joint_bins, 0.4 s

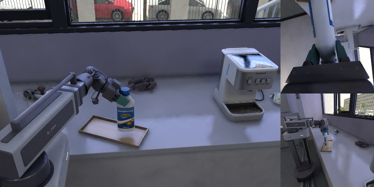R joints -67 27 27 -50 -75 77, 373 408 205, 78 -5 -62, 6 100 0, 45. Torso joints 698. Camera 322 -609 828, 10 86 -51, 99 -11 1

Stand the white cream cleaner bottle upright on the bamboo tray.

125 128 128 127 125 130 102 128
